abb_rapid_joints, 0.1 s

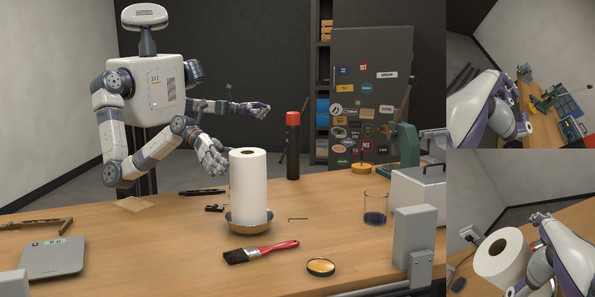R joints 24 17 -14 111 -7 -68 99, 671 -218 220, 76 45 -48, 52 -86 2, 96, tips 15 -36 106, 21 130 107, 4 130 108, -12 131 104, -30 124 85. L joints -65 13 41 143 142 9 -13, 304 442 219, 96 -27 -9, -27 -96 0, 15, tips 18 -26 107, 17 -68 108, 7 -43 74, -10 -40 66, -22 -39 59. Torso joints 826. Base. Camera 1503 -1202 619, -64 72 -27, 75 65 -4
T_ROB_R: MoveAbsJ [23.9,17.0,-14.3,110.8,-7.2,-67.8,99.5], vmax, fine, tool0;
T_ROB_R: g_MoveTo 96.0;
T_ROB_R: Set_thumb [15.3,-36.1,106.3];
T_ROB_R: Set_index [20.9,129.7,107.2];
T_ROB_R: Set_middle [3.8,130.5,108.2];
T_ROB_R: Set_ring [-12.4,131.2,104.5];
T_ROB_R: Set_little [-30.2,123.8,84.9];
T_ROB_L: MoveAbsJ [-64.5,12.5,41.0,142.5,142.2,9.1,-13.4], vmax, fine, tool0;
T_ROB_L: g_MoveTo 14.5;
T_ROB_L: Set_thumb [17.7,-26.0,106.8];
T_ROB_L: Set_index [17.0,-67.9,108.3];
T_ROB_L: Set_middle [6.7,-43.0,74.2];
T_ROB_L: Set_ring [-9.8,-40.2,65.8];
T_ROB_L: Set_little [-21.5,-39.3,59.4];
Set_torso [825.9];
Set_base [0.0,0.0,0.0];

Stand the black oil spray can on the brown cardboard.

T_ROB_R: MoveAbsJ [22.3,19.3,-11.9,117.0,-4.1,-71.9,97.8], vmax, fine, tool0;
T_ROB_R: Set_thumb [15.2,-35.7,106.9];
T_ROB_R: Set_index [21.1,129.2,106.9];
T_ROB_R: Set_middle [3.9,130.0,108.5];
T_ROB_R: Set_ring [-12.3,131.2,104.4];
T_ROB_R: Set_little [-30.4,124.8,83.5];
T_ROB_L: MoveAbsJ [-64.5,12.6,41.0,142.5,142.3,9.2,-13.4], vmax, fine, tool0;
T_ROB_L: g_MoveTo 14.7;
T_ROB_L: Set_thumb [17.2,-25.6,106.7];
T_ROB_L: Set_index [16.7,-67.9,108.2];
T_ROB_L: Set_middle [6.7,-43.0,73.8];
T_ROB_L: Set_ring [-9.9,-40.4,65.2];
T_ROB_L: Set_little [-21.3,-39.3,59.6];
